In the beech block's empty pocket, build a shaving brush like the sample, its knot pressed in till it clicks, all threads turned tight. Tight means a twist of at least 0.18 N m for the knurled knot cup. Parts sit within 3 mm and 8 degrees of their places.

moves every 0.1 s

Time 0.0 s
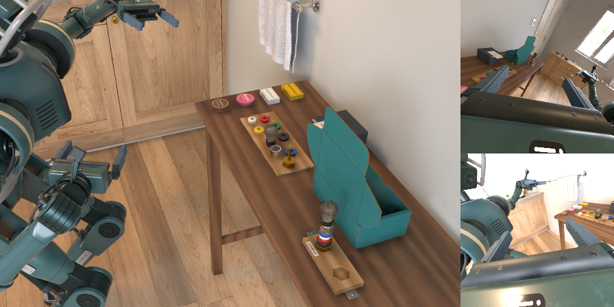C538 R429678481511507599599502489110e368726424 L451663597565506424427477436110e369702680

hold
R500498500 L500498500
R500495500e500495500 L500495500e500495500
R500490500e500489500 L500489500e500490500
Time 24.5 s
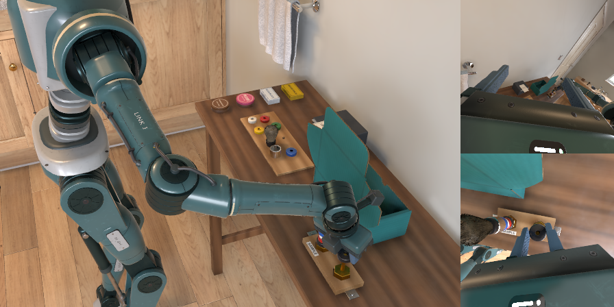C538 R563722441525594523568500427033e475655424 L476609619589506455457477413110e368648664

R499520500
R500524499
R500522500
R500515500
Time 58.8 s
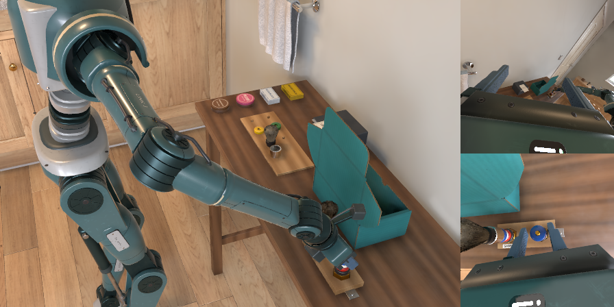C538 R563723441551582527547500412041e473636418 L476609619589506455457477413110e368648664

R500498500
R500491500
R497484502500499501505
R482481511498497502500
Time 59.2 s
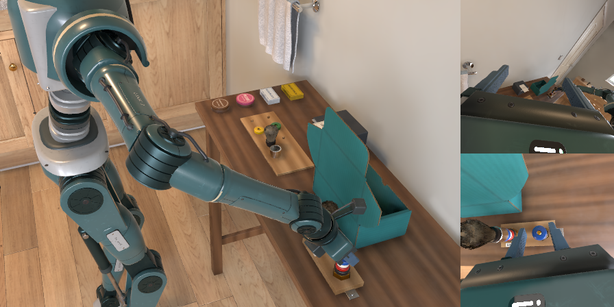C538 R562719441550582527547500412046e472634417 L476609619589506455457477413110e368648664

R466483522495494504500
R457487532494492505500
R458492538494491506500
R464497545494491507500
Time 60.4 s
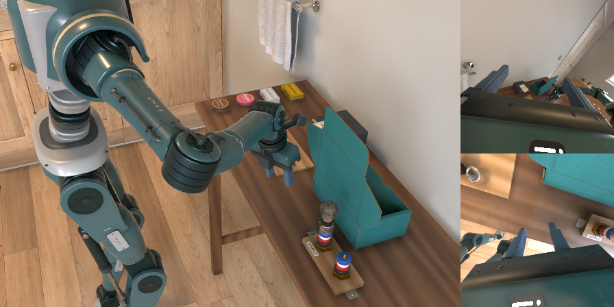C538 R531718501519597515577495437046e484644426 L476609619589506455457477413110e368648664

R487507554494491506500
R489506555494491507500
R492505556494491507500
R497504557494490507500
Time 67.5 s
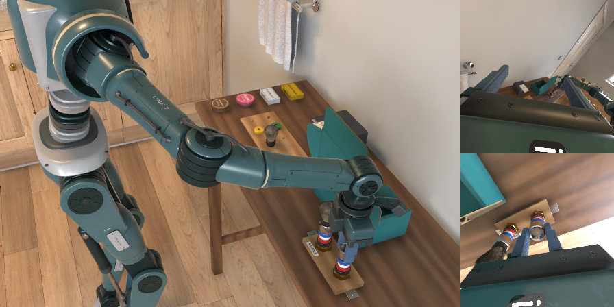C538 R562719440500600500506500400031e489646431 L476609619589506455457477413110e368648664

R500503499499546501500
R499503499499530501500
R499503499499509500510
R499503499500480500508
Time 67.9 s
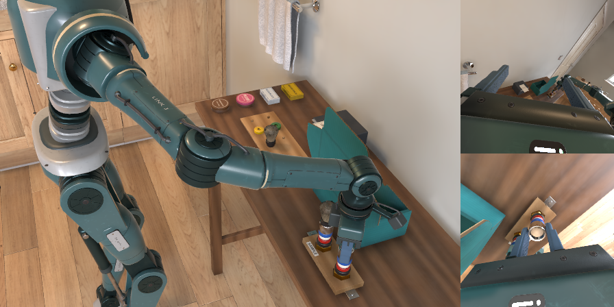C538 R562719440501600500476500403038e489646431 L476609619589506455457477413110e368648664

R500502499500458500500
R500500500500446500500
R500500501500444499500
R500500501501444499500
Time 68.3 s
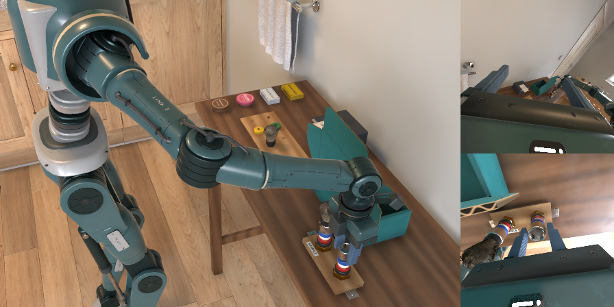C538 R562720440500600500548499412039e489646431 L476609619589506455457477413110e368648664

R500500500501447499500
R500500499501466500500
R500500500500490500461
R500500500500520500500
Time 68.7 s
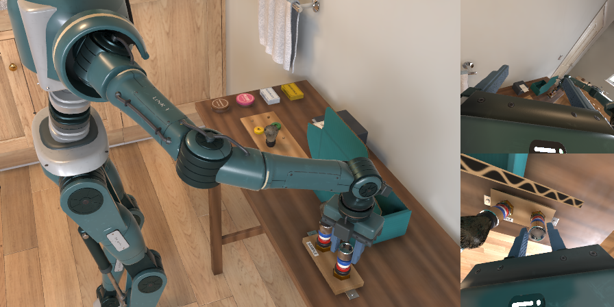C538 R562719440500600500576500435034e489646431 L476609619589506455457477413110e368648664

R500500500499542501500
R500500500499554501500
R500500499499557501500
R500500499499557501500
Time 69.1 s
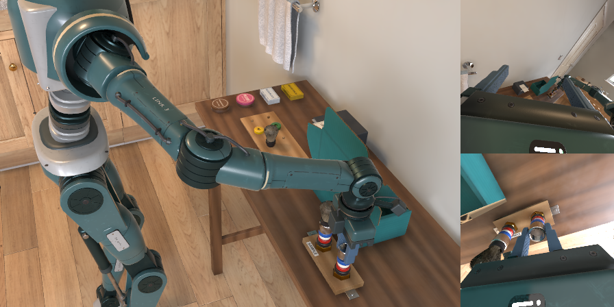C538 R562719440500600500511500401031e489646431 L476609619589506455457477413110e368648664

R500500499499553501500
R500500499499534501500
R499500499499510500510
R499500499500481500508
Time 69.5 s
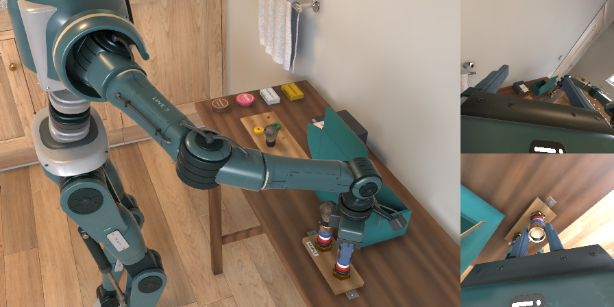C538 R562719439500600500476500403038e489647431 L476609619589506455457477413110e368648664

R500500500500458500500
R501500501500446499500e503498501
R500500501500443499500
R500500500501443499500
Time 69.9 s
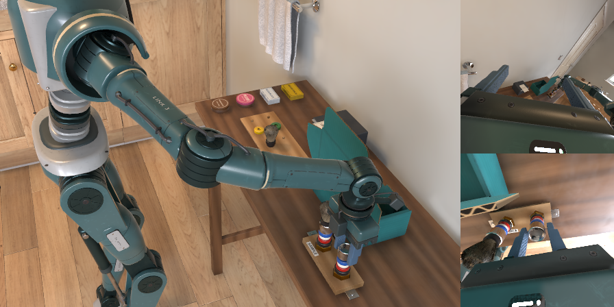C538 R562719439500600499549499413039e489646431 L476609619589506455457477413110e368648664

R500500500501448500500
R500500500501466500500
R500500501500490500461
R500500500500520500500
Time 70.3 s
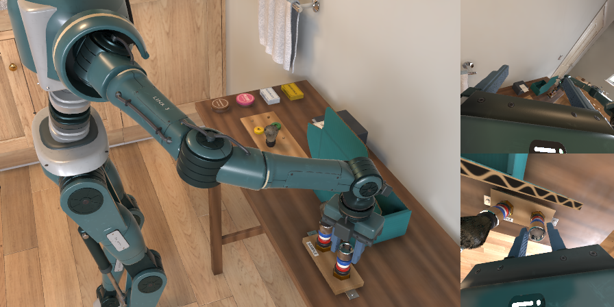C538 R562719439500600500578500437038e489646431 L476609619589506455457477413110e368648664

R500500500500543500500
R500500500499554501500
R500500500499556501500
R500500500499556501500
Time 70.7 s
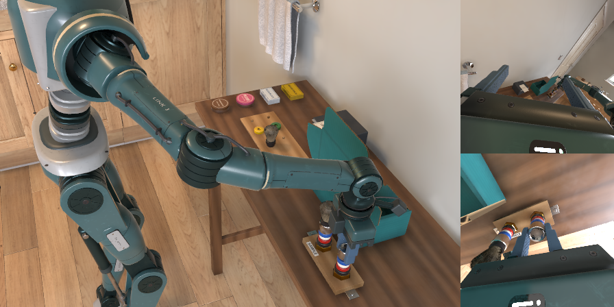C538 R562720440500600500511500401031e489646431 L476609619589506455457477413110e368648664

R500500499499553501500
R500500499499535501500
R499500499500510500510
R499500499500480500508
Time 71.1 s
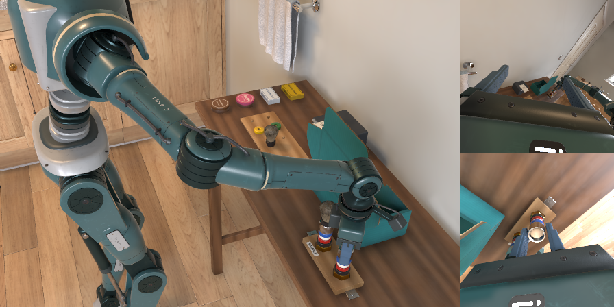C538 R562720439500600500475500403039e489646431 L476609619589506455457477413110e368648664

R500500500500457500500
R501500501500446499500
R500500501501443499500
R499500500501444499500
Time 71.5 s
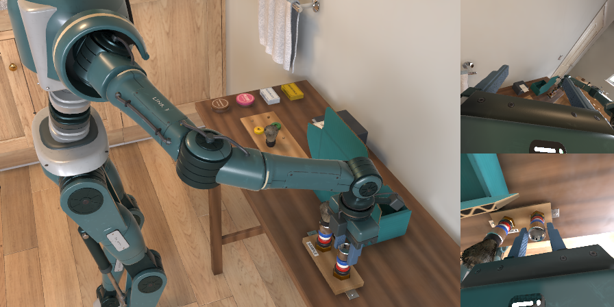C538 R562719440500600500548500413039e489646431 L476609619589506455457477413110e368648664

R500500500501447499500e502497500
R500500500500466500500
R500500500500490500461
R500501500500520500500
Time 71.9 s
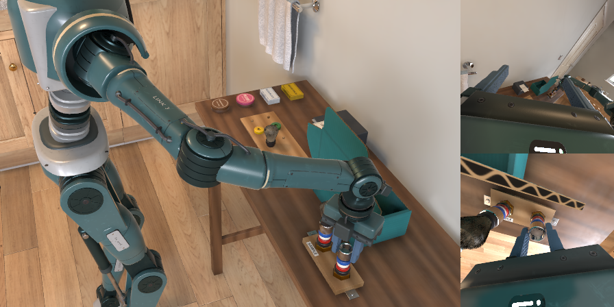C538 R562720440500600500576500435032e489646431 L476609619589506455457477413110e368648664

R500500500500543500500
R500500500499554501500
R500500500499556501500
R500500499499556501500
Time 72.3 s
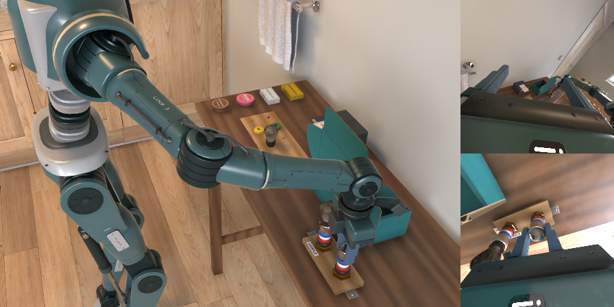C538 R562720440500600500521500402031e489646431 L476609619589506455457477413110e368648664

R500500499499553501500
R500500499499535501500
R499500499499511501510
R499500499500480500508
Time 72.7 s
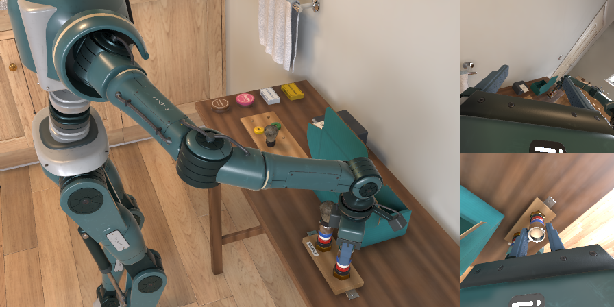C538 R561720439500600500475500403039e489646431 L476609619589506455457477413110e368648664

R500500500500457499500
R501500501501446499500
R500500501501444499500
R500500500501443499500
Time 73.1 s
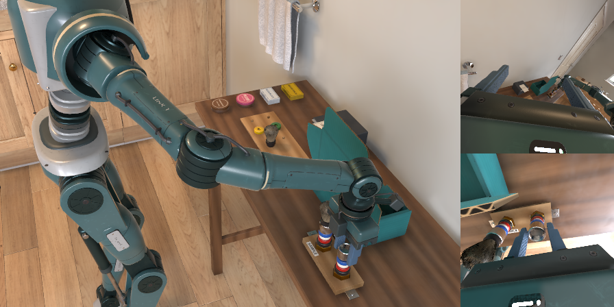C538 R562720439500600500539500408039e489646431 L476609619589506455457477413110e368648664

R500500500500447499500
R500500500500466500500
R500500501500490500461
R500500500500520500500
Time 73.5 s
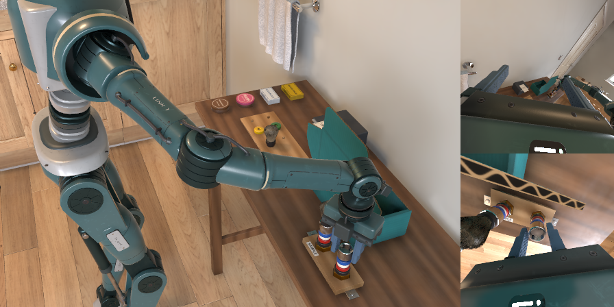C538 R562720440500600500576500435033e489646431 L476609619589506455457477413110e368648664

R500500500500543501500
R500501499499554501500
R500501499499556501500
R500501499499556501500e501497500
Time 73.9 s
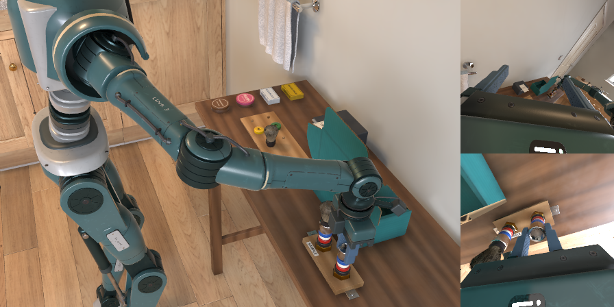C538 R562720440500600500511500401031e489647431 L476609619589506455457477413110e368648664

R499501499499553501500
R499501499499535501500
hold
hold
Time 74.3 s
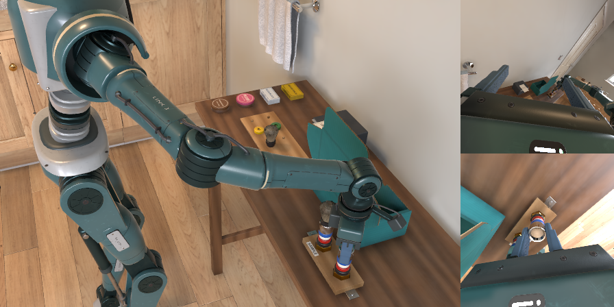C538 R562720440501600500471501404031e489646431 L476609619589506455457477413110e368648664

hold
R499500499500478501510
R499500499500456500508
R500500500500444500500
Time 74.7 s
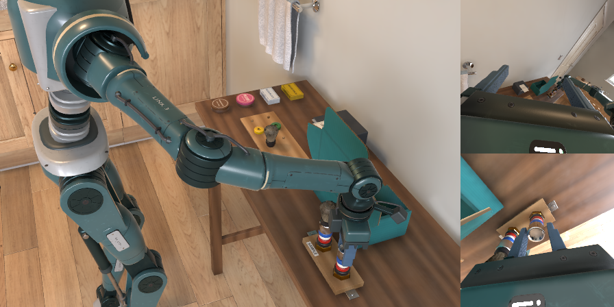C538 R561720439500600500510500400039e489646431 L476609619589506455457477413110e368648664

R501500501500444499500
R501499501501443499500
R500499501501447499500
R500500500500466500500
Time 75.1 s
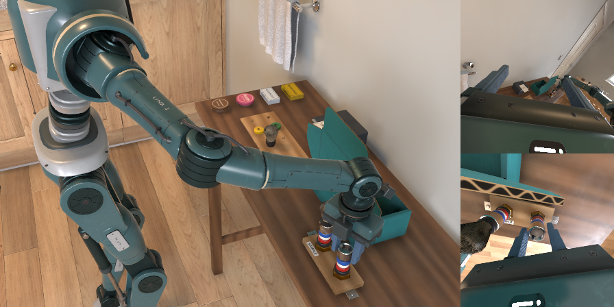C538 R562719439500600500571500429039e489646431 L476609619589506455457477413110e368648664

R500500500500490500461
R500500500500520500500
R500500500500543500500
R500500500499555501500
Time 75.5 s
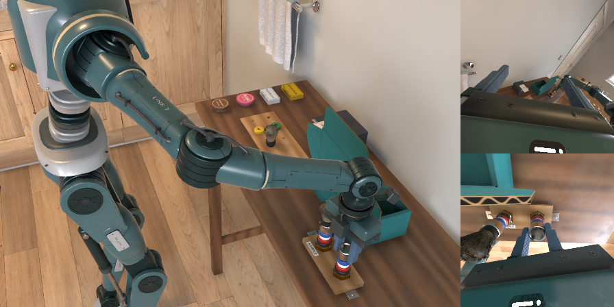C538 R562719439500600500557500418031e489646431 L476609619589506455457477413110e368648664

R500500500499556501500
R500500500499556501500
R500500500500552501500
R500500500500534501500
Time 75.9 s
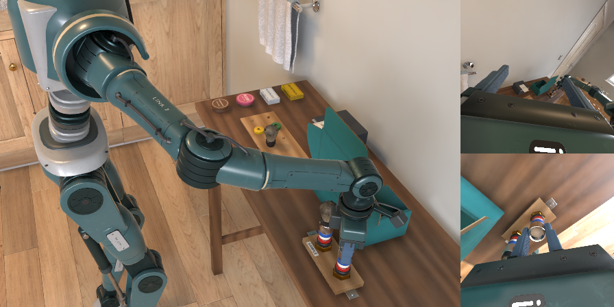C538 R562719440500600500476500403031e489646431 L476609619589506455457477413110e368648664

R500500500500510500510
R500500500500480500508
R500500500500458500500
R500500500501446499500
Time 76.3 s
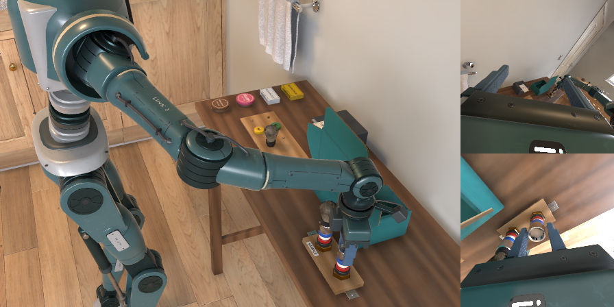C538 R562719440500600500509500400039e489646431 L476609619589506455457477413110e368648664

R500500500501444499500
R500500500501443499500
R500500501500447499500
R500500500500466499500
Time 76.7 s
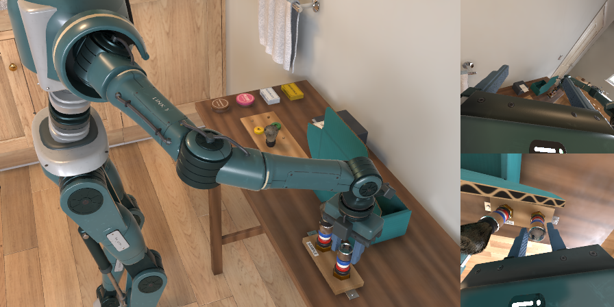C538 R562719440500600500576500434039e489646431 L476609619589506455457477413110e368648664

R500500499500490500461
R500500500500520501500
R500500501500543501500e502498501
R500500501499554501500
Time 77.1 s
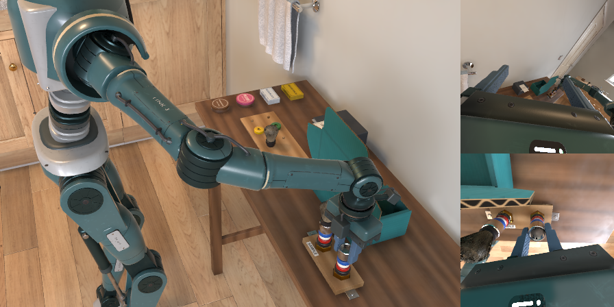C538 R562719439500600500557500418031e489646431 L476609619589506455457477413110e368648664

R500500500499556501500
R500500500500556501500
R500500500500553500500
R500500500499534500500
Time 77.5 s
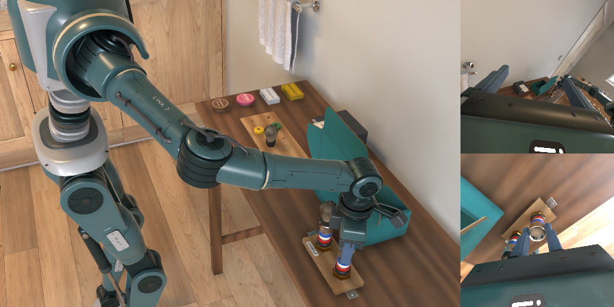C538 R562719440500600500482500402031e489646431 L476609619589506455457477413110e368648664

R500500500500510500510
R500500500500480500508
R500500500501457500500
R500500500501446499500
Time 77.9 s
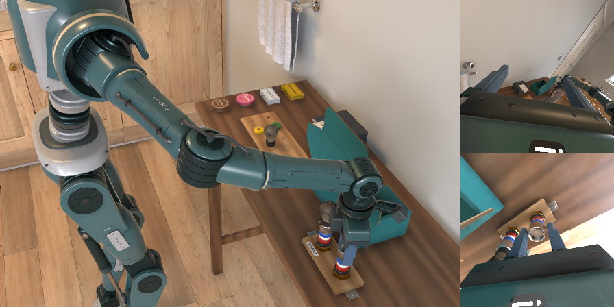C538 R562720440500600500500500400039e489646431 L476609619589506455457477413110e368648664

R500500500501444499500
R500500500500444499500
R500500500500447499500
R500500500501466499500
